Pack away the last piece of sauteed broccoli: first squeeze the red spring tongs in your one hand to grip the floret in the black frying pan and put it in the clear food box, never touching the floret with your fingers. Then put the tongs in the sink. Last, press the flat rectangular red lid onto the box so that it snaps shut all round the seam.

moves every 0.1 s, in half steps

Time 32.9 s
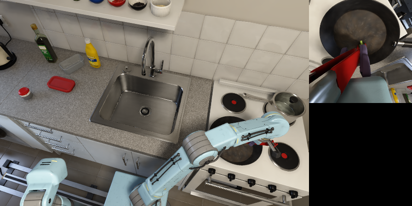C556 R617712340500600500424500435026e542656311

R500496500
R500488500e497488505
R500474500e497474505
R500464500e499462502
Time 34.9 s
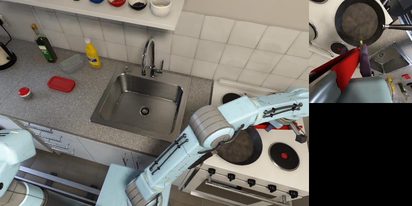C556 R617672340500600500424500435026e541617312

hold
hold
hold
hold
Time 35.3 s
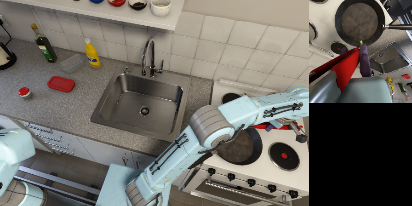C556 R617672340500600500424500435026e541617312

hold
B500501500
B501506500
B501512500
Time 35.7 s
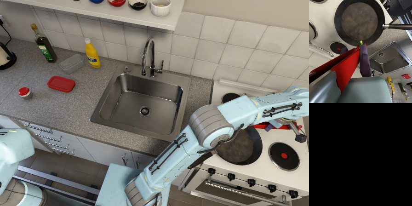C556 R616672340500600500424500435026e541617313

R496498502 B500519500
B500524500
B501530500
B502536500
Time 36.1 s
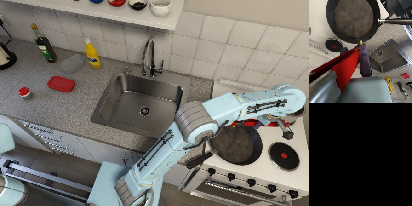C556 R605672343500600500424500435026e531617315

B501541500
B501545501
B502550501
B501555500
